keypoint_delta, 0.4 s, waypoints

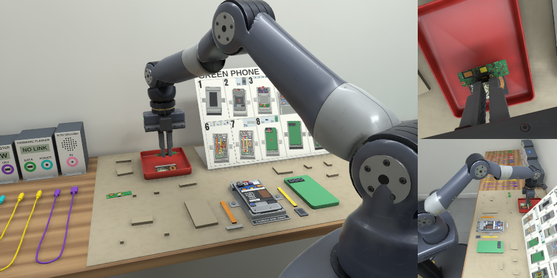R -132 372 926, 1 100 -1, 97 0 25, 8. Base. Camera 427, -1 34 94, 100 3 0

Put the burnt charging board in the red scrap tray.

R488511529503500503495500500
